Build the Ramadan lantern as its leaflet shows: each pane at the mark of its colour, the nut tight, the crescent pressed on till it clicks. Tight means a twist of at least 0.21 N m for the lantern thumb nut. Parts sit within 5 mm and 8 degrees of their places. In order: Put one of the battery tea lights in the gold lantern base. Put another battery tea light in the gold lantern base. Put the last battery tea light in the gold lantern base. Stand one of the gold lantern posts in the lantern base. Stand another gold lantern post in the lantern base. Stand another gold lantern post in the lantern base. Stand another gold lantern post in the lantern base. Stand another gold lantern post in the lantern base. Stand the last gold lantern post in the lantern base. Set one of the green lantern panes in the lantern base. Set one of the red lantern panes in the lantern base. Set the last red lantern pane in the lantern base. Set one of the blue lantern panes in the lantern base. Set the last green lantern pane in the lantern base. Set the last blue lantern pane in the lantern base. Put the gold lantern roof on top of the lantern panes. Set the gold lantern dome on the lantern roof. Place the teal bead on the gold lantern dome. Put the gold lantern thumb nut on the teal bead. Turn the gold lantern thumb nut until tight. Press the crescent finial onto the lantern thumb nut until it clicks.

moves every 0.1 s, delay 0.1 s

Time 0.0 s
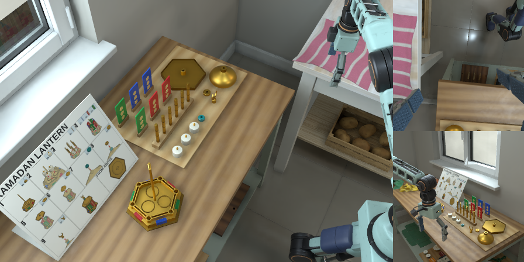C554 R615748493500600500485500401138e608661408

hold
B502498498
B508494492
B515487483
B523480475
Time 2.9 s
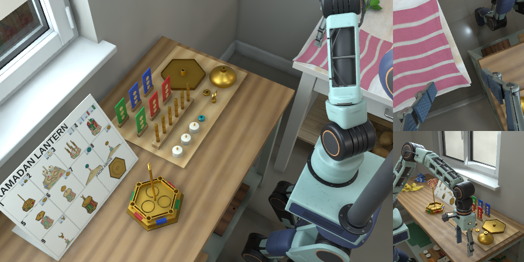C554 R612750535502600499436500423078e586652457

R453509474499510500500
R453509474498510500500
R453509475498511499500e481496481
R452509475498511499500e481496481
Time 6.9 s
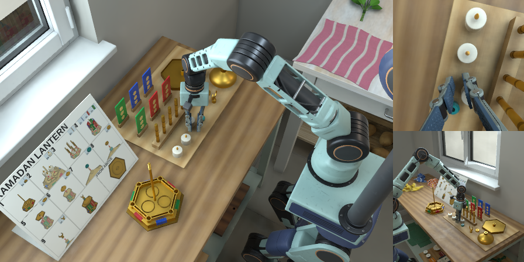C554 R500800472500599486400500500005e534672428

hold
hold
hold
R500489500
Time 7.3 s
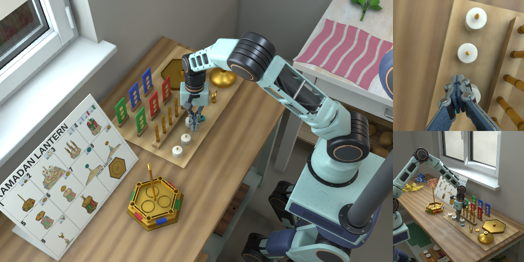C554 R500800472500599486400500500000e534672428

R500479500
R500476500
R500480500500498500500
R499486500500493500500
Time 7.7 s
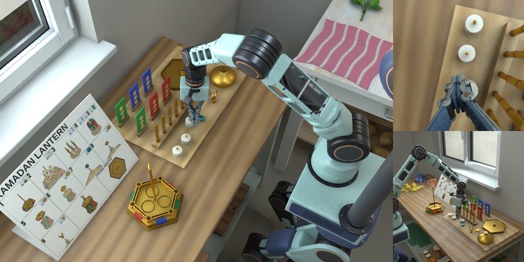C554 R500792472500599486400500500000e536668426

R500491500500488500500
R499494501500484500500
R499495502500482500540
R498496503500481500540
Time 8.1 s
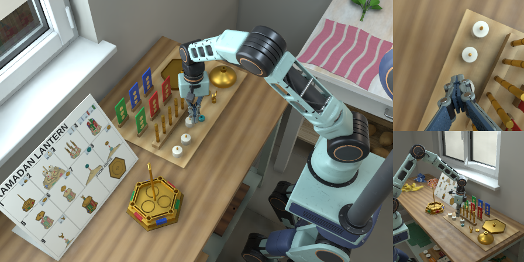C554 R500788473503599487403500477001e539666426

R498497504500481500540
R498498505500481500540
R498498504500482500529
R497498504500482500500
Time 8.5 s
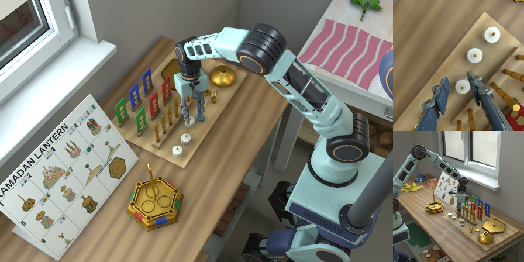C554 R499787474506599488411500454046e539666428

R498498505500481500500e497503502
R498498505500481500500
R497498505500481500500
R498498505500482500500
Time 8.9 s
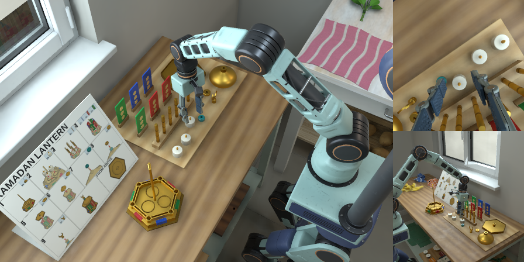C554 R498786476509599490428500430054e538667429

R498498505500482500500
R498498504500481500500
R498499504500481500500
R498501504500482500500
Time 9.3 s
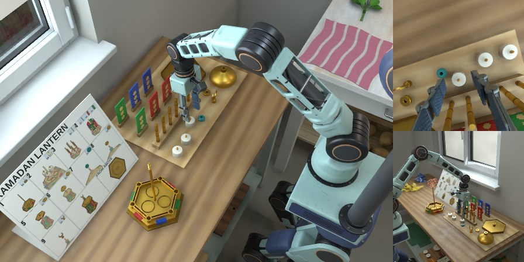C554 R497785479512599493454500411054e538667431

R498503503500483500500
R499505502500484500500
R500507500500485500500
R501507500501489500500
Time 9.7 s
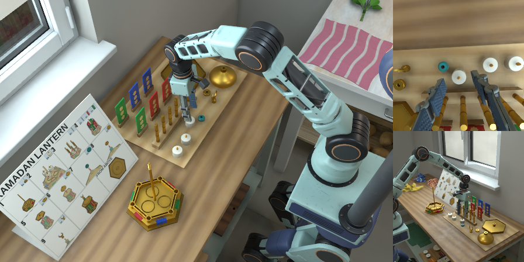C554 R497787480513599496474500403054e538668432

R500504500501494500500
R500502500500497500500
hold
hold
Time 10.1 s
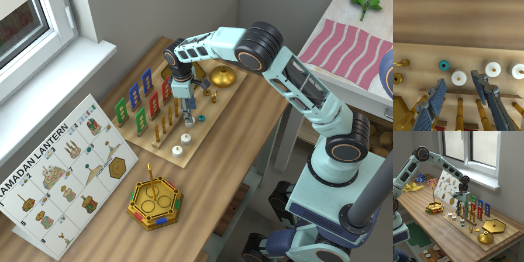C554 R497789480514599498483500401054e538668432

hold
R500511500
R501522500
R501527501
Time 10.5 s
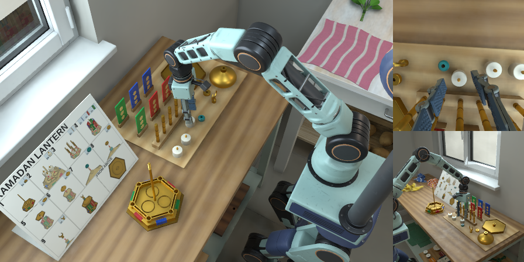C554 R497793480514599498483500402054e536670433

R501523501500500500460
R500515500500500501460
R500507499500500501460
R500501500500500500460
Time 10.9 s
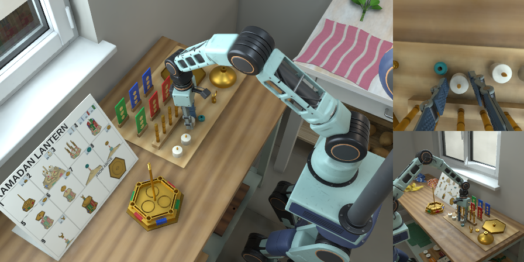C554 R497800480513599498483500402035e534674435

R500500500500500500490
R500500500500500500490
R500500500500500500490
hold
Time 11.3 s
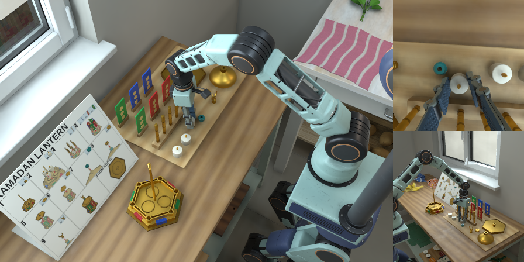C554 R497800480514599498483500402034e534674435

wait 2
R500493500
R501485498500502500500e504493493
R502475493500506500500e507486488
R501470486500511500500
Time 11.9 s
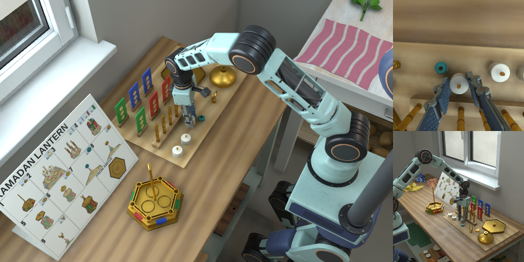C554 R497796479513599497480500402034e536670432

R496469478500515500500
R490473469500517499500
R484480462500519499500
R479487459499519499500
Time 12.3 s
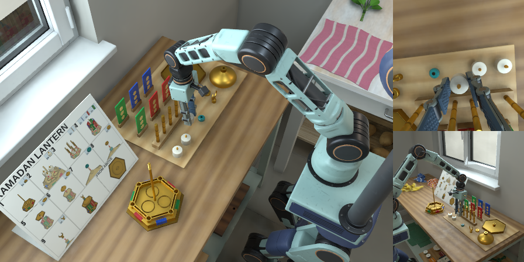C554 R495783468512599495458500409034e540664423

R475492457499519500500
R473495455499519500500
R473495454500519500500
R472495454500519500500e494505475
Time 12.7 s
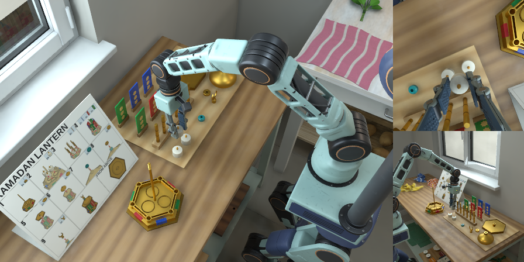C554 R486780452511599491437500422034e538664416

R472496454499519501500e494506475
R472496454499519500500
R473496456500519500500
R474497456500519500500
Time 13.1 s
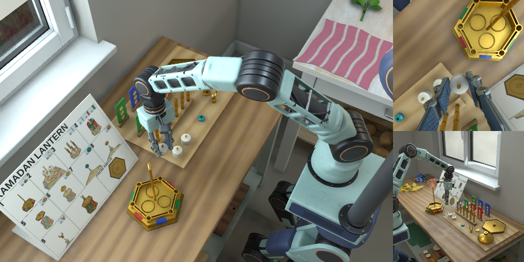C554 R474778432508599489418500443034e536666405

R478501459500519501500
R483505463499520501500
R490510469499520501500
R497515476500519500500
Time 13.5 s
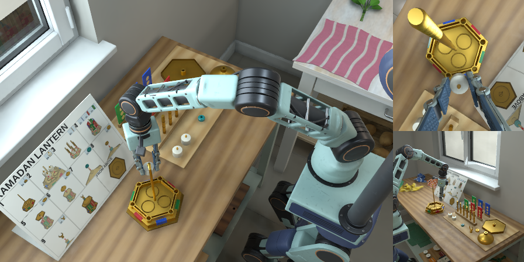C554 R464778414504599487405500470034e534669397

R504519484500517500500
R509521491500514501500
R509517495500511501500
R506511497500507500500
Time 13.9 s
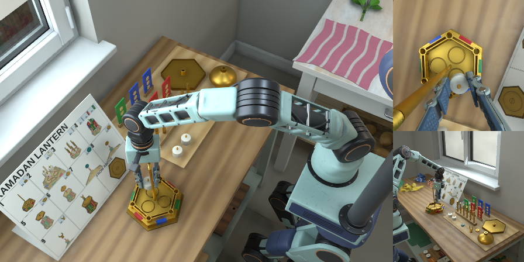C554 R466787406500599486400500497034e535670391

hold
R501502500
R500500500500500500500
hold
R500501500
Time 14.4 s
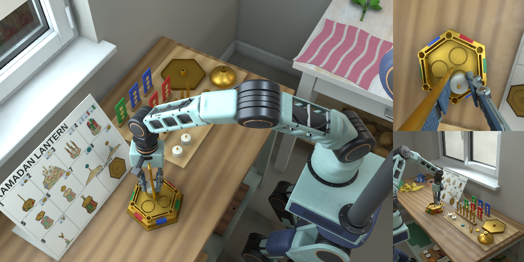C554 R467789406500599486400500501034e535671390

R500505501
R500510502
R500511502
R500510501
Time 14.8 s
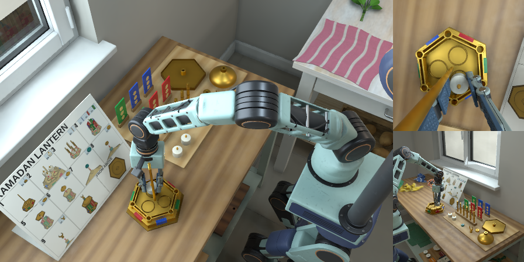C554 R467793406500599486400500501034e533672391

R500508501
R500507500
R500506500
R500505500
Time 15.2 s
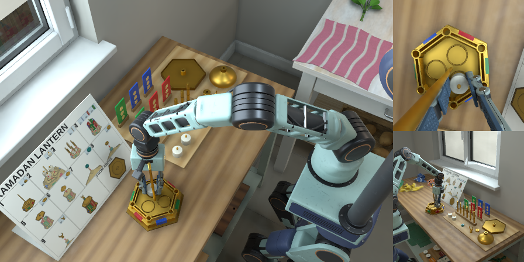C554 R467796406500599486400500501034e532674391

hold
hold
R498503501
R497502501
R498502499
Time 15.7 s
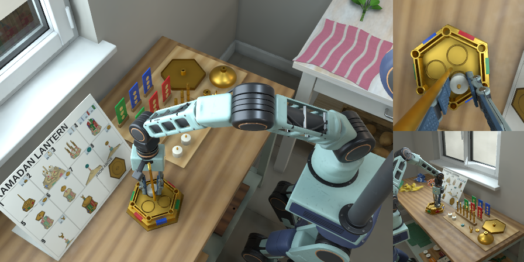C554 R466796406500599486400500501034e532674391

R499502498
R501502497
R502502498
R503502499
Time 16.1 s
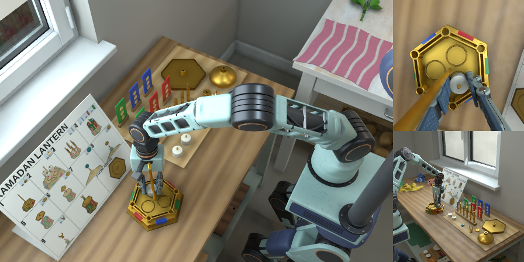C554 R466796406499599487400500501034e532674391

R503502501
R502502503
R501502504
R499502503e498504498
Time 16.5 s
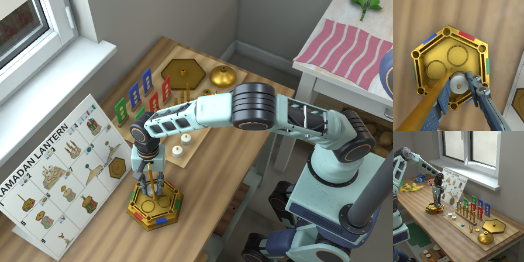C554 R467795406499599486400499501034e532673391

R498502503
R497502502
R497502500
R499502500
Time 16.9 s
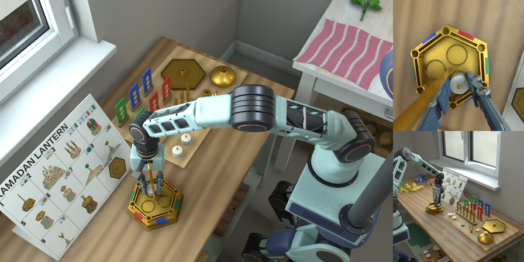C554 R467795406500599486400500501034e531675391

R500503500
R501504500
R501505500
hold
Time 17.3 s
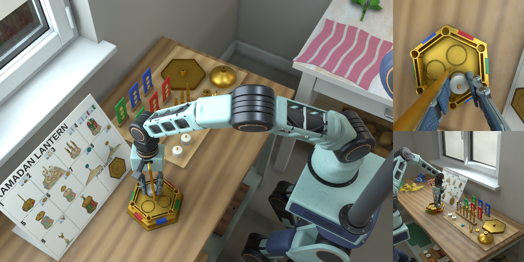C554 R466796406499599486400499501034e532674390

hold
R498503500
R496502500
R497502499
R498502497
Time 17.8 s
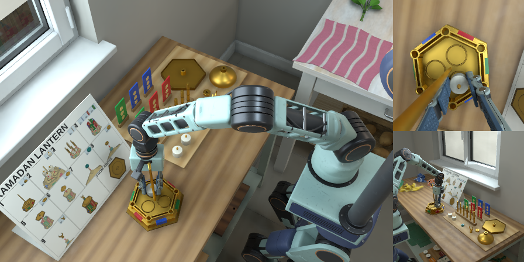C554 R466795406500599486400501501034e531675390

R501502496
R503502497
R504502499
R504502501
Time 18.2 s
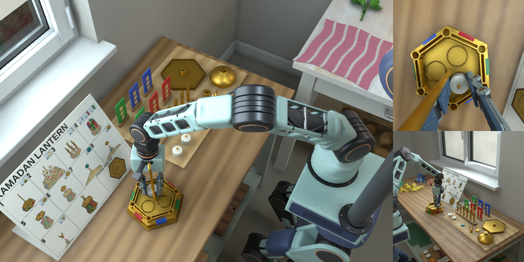C554 R467796406499599487400499501034e532674390

R503502503
R502502505
R499502505
R497502504
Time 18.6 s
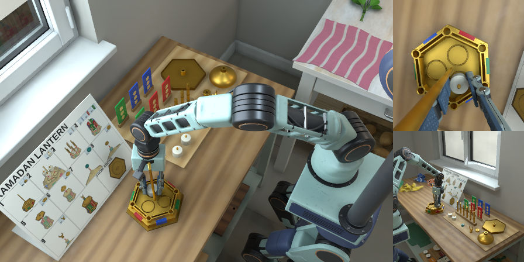C554 R467795406499599486400499501034e532674391

R496502502
R496502500
R498502500
R501503500
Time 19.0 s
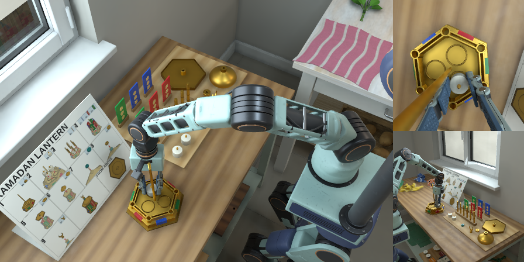C554 R466795406500599486400501501034e531675391

R501504500
R501505500
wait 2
R501497500
R501489500
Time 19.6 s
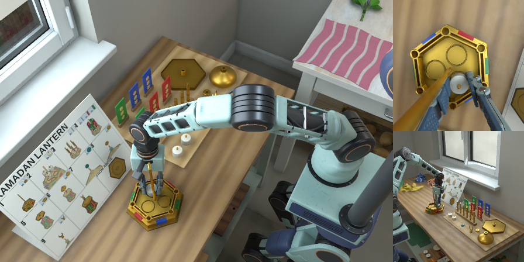C554 R467795406499599486400500501034e532674391

R500484500
R500486500
R499493500
hold
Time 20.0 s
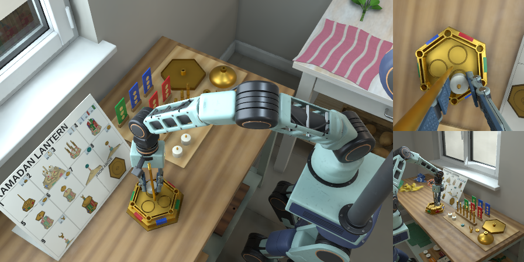C554 R467790406499599486400500501034e534671391

R500500500
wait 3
R500500499
hold
hold
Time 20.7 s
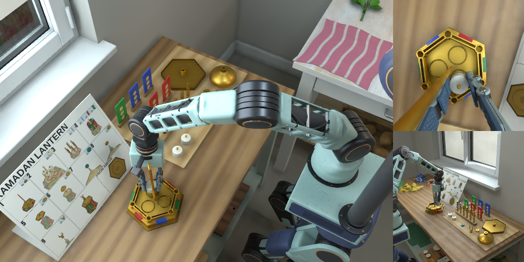C554 R467790406500599486400500501034e534671391

hold
R500505500
R500509500
R500511500
R500509500
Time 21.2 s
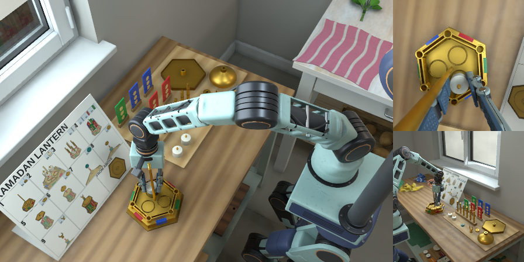C554 R467792406500599486400500501034e533673391

R500508501
R500507501
R500506500
R500504500
